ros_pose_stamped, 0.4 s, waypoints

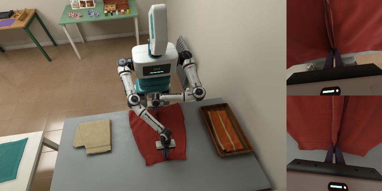R 658 -12 19, 31 0 -95, 1 100 0, 9. L 260 -26 16, -14 0 -99, -1 -100 0, 7. Base. Camera 872 -157 1143, -58 4 -82, 12 99 -4
right_pose: {position: {x: 0.6577, y: -0.0124, z: 0.0191}, orientation: {x: 0.005, y: 0.987, z: 0.001, w: 0.159}}
right_gripper: {position: 0.0088}
left_pose: {position: {x: 0.2600, y: -0.0264, z: 0.0163}, orientation: {x: 0.998, y: -0.007, z: -0.070, w: 0.001}}
left_gripper: {position: 0.0072}
base: {forward: 0.0000, left: 0.0000, turn_left: 0.000}

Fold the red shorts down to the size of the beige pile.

right_pose: {position: {x: 0.6577, y: -0.0124, z: 0.0391}, orientation: {x: 0.005, y: 0.988, z: 0.003, w: 0.156}}
right_gripper: {position: 0.0045}
left_pose: {position: {x: 0.2600, y: -0.0264, z: 0.0363}, orientation: {x: 0.998, y: -0.007, z: -0.068, w: 0.002}}
left_gripper: {position: 0.0066}
base: {forward: -0.0005, left: 0.0000, turn_left: 0.000}
